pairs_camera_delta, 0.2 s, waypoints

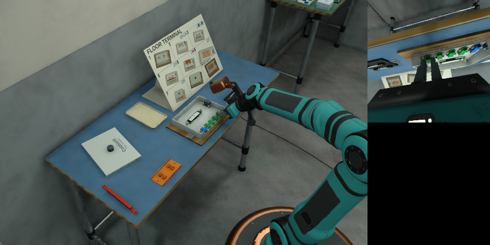R 165 -42 1457, -54 26 80, -60 55 -58, 12. Camera 1010, 0 -73 -69

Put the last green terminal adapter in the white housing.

position x=-1 y=+4 z=+3 rotation rx=-0.1 ry=+0.2 rz=-0.1 grip=-5
